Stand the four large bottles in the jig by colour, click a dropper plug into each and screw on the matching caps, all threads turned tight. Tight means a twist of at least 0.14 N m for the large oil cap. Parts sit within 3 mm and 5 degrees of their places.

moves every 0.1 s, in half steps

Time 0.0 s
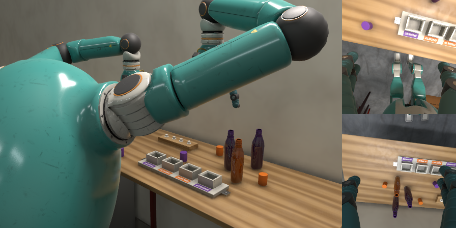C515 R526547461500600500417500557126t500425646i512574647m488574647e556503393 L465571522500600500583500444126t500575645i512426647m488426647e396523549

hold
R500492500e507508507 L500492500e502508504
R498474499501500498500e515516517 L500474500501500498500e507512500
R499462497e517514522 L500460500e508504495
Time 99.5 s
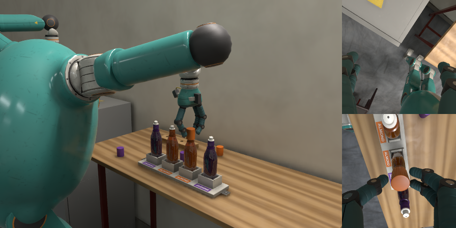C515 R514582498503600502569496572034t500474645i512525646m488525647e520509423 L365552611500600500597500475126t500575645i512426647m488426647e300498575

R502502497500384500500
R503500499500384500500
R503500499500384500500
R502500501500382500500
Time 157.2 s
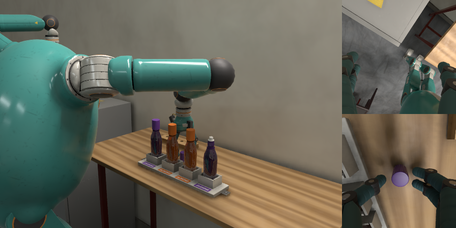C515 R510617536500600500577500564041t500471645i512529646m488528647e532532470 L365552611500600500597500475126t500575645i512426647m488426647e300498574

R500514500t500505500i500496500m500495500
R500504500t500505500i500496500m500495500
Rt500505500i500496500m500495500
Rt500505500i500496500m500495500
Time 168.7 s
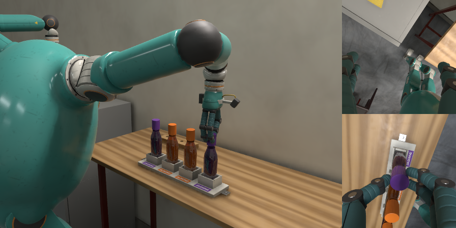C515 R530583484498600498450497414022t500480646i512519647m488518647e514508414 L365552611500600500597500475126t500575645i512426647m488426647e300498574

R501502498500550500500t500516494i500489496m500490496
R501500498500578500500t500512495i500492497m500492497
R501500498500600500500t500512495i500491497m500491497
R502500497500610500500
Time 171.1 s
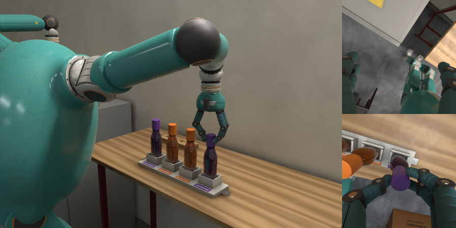C515 R530583484502600498586498449020t500482645i512519646m488518646e513507414 L365552611500600500597500475126t500575645i512426647m488426647e300498574

R502502504500608500500t500516493i500486495m500487495
R503502502500600500500
R502502501500586500500
R502502501500564500500
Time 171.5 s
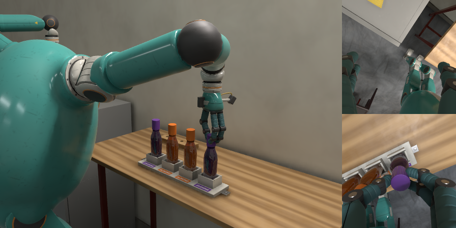C515 R530584484500600497535497406019t500482645i512519646m488517646e514508414 L365552611500600500597500475126t500575645i512426647m488426647e300498574

R502500501500546500500
R500500500500526500500
hold
hold
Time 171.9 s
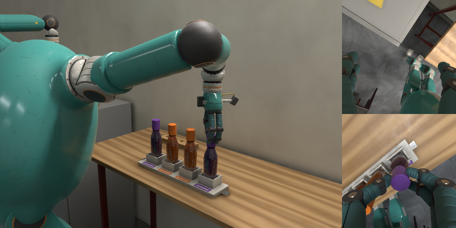C515 R530584484500600497519497402019t500482645i512519646m488517646e514508415 L365552611500600500597500475126t500575645i512426647m488426647e300498574

hold
Rt500508497i500493498m500494498
Rt500501500i500499500m500499500
R500498500t500499500i500502500m500501500
R500498500500496500500t500498500i500503500m500503500
R500500500500478500500t500497500i500504500m500504500
R500500500500456500500t500495500i500505500m500505500
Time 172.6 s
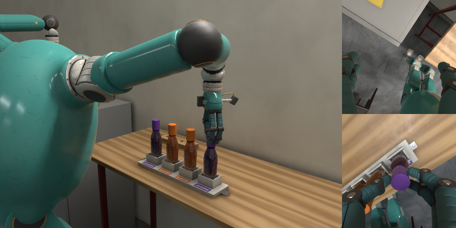C515 R530583484500600497526497403025t500479645i512522647m488520646e514508414 L365552611500600500597500475126t500575645i512426647m488426647e300498574

R497500501500430500500i500503500m500505500
R498500499500410500500m500503500
R498500499500402500500
R499500497500400500500t500499500
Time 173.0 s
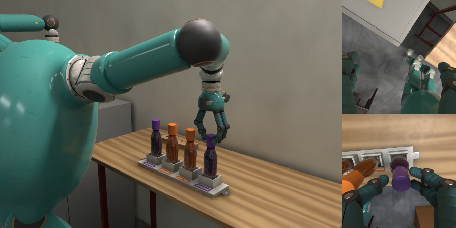C515 R530583484502600498576497436033t500475645i512525647m488525647e513507414 L365552611500600500597500475126t500575645i512426647m488426647e300498574

R499500497500400500500
R499500497500400500500
R499500497500400500500
R499500497500400500500
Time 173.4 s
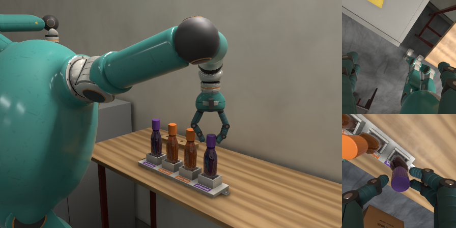C515 R529583483503600500600497504034t500474645i512525647m488525647e512506413 L365552611500600500597500475126t500575645i512426647m488426647e300498574

R499500497500400500500
R501500498500404500500t500504500i500496500m500496500
R501500498500420500500t500505500i500495500m500495500
R501500498500440500500i500495500m500495500
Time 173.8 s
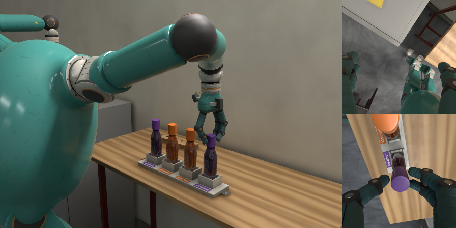C515 R530583483503600502575497566029t500477645i512522647m488522647e510505412 L365552611500600500597500475126t500575645i512426647m488426647e300498574

R501500498500466500500t500505500i500495500m500495500
Rt500505500i500495500m500495500
Rt500502500i500495500m500499500
R500500500498506499500t500504499i500497499m500497499
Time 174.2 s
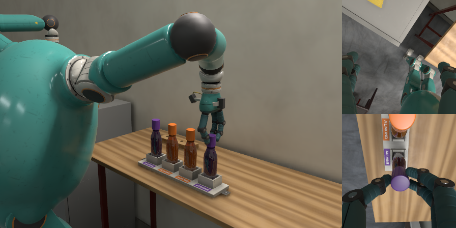C515 R530583483502600502565497576022t500480646i512518647m488519647e510504412 L365552611500600500597500475126t500575645i512426647m488426647e300498574

R499500502498526499500t500512495i500491496m500491496
R499502502500550500500t500520491i500486494m500485494
R499502502502580501500t500521491i500485494m500484494
R499500502500604500500t500521491i500485494m500484494
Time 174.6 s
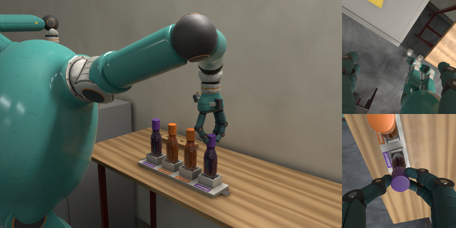C515 R530584483503600501587497549019t500482645i512517646m488518646e511505412 L365552611500600500597500475126t500575645i512426647m488426647e300498574

R498500503500614500500t500520491
R500502504500616500500i500484494
R502502504500618500500
R501502503500616500500
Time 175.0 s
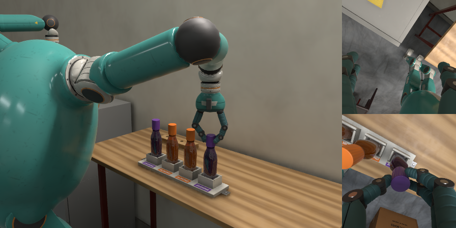C515 R530584484502600498594497467019t500482645i512517646m488518646e513507414 L365552611500600500597500475126t500575645i512426647m488426647e300498574

R501502503500604500500
R502502501502588501500
R502502501500568500500
R500502500500550500500i500487495m500481493
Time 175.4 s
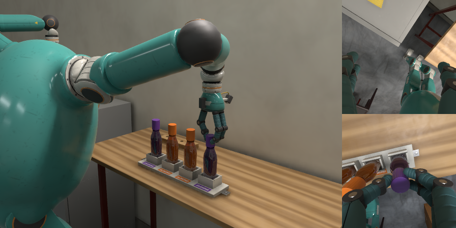C515 R530584484501600497555497417018t500482645i512514645m488520646e514508414 L365552611500600500597500475126t500575645i512426647m488426647e300498574

R500502500500528500500
hold
Ri500491496
hold
Rt500515494i500493497m500485495
R497500501t500505498i500498499m500495498
Rt500499500i500501500m500501500
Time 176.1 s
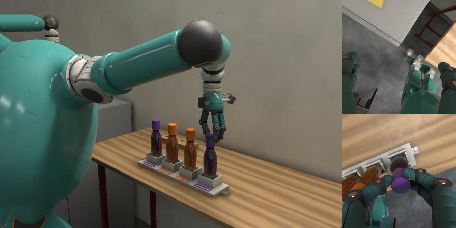C515 R530584484500600497545497411018t500482645i512514645m488521646e514508415 L365552611500600500597500475126t500575645i512426647m488426647e300498574

R498498499t500498500i500502500m500502500
Rt500497500i500503500m500502500
R500500500t500496500i500505500m500503500
Rt500495500i500509501m500504500
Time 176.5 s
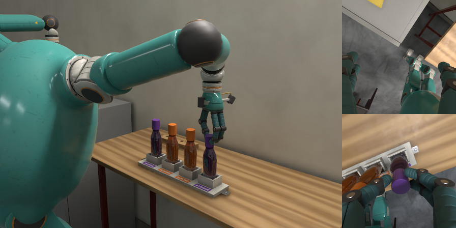C515 R530584484500600497545497411025t500478645i512517645m488524647e514508415 L365552611500600500597500475126t500575645i512426647m488426647e300498574

Rm500503500
Ri500505501m500499500
R500494500t500491501i500510501m500507500
R500484500503500499500t500486501i500515501m500512500
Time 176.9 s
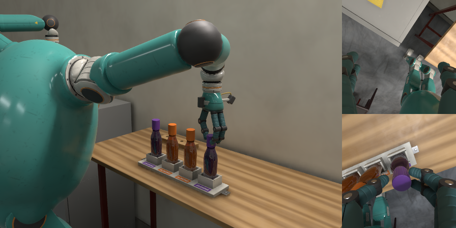C515 R530583484500600497545497411035t500473645i512525646m488526647e514508415 L365552611500600500597500475126t500575645i512426647m488426647e300498574

R500466500i500513500
R500448500502500501500
R507432507503486502500
R520422520503466502500
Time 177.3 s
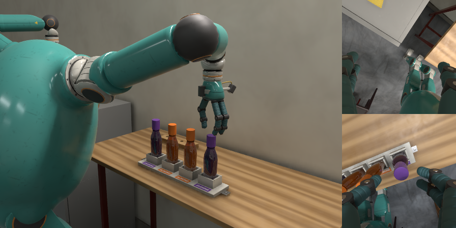C515 R530573485500600499548499412059t500461646i512537647m488537647e511505413 L365552611500600500597500475126t500575645i512426647m488426647e300498574

R530432531502448501500
R533454537500438500500
R532474532500446500500
R522486521500464500500
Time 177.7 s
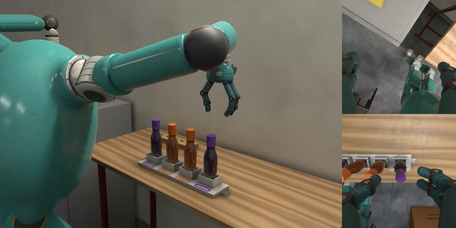C515 R537562492500600500578501438060t500461646i512538647m488538647e518511419 L365552611500600500597500475126t500575645i512426647m488426647e300498574

R511494512500482500500
hold
R500500500500498500500
hold
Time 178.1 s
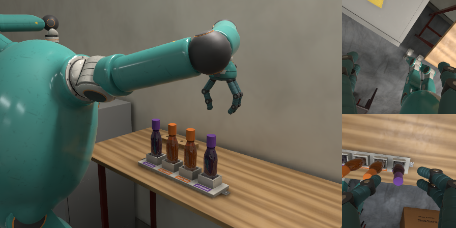C515 R539561493499600500583501445060t500461646i512538647m488538647e520513421 L365552611500600500597500475126t500575645i512426647m488426647e300498574

hold
hold
hold
hold
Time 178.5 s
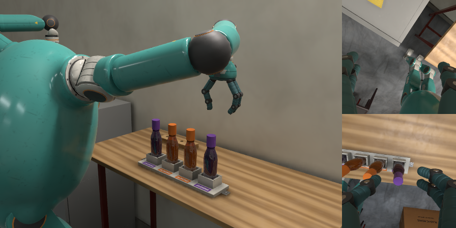C515 R539561493499600500583501445060t500461646i512538647m488538647e520513421 L365552611500600500597500475126t500575645i512426647m488426647e300498574

hold
hold
hold
hold
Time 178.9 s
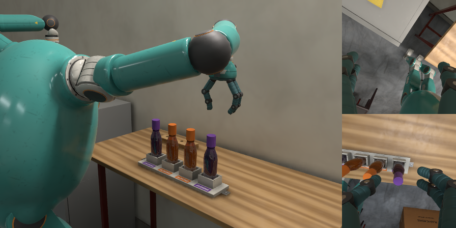C515 R539561493499600500583501445060t500461646i512538647m488538647e520513421 L365552611500600500597500475126t500575645i512426647m488426647e300498574

done
